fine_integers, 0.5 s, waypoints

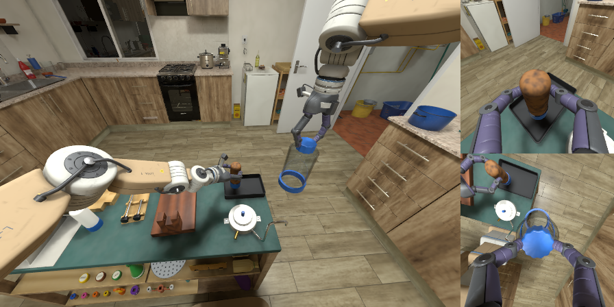R 464 -276 384, 0 0 -100, 25 -97 0, 44, tips 0 -30 145, 0 30 146. L 582 -76 157, 60 -62 -50, -72 -69 0, 39, tips 0 26 145, 0 -30 146. Base. Camera 106 -9 651, 77 -7 -64, -9 -100 0
46393,-27562,38402,31138,3919,-66,4376,0,-2987,14502,0,3049,14611,58214,-7594,15717,22357,-9529,12864,3939,0,2613,14514,0,-2986,14592,0,0,0

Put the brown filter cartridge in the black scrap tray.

46423,-27549,38470,31142,3915,-74,2878,0,813,12702,0,-2451,11311,58328,-7712,14846,22360,-9511,12875,2482,0,-1127,12548,0,2530,11304,-7,0,-1
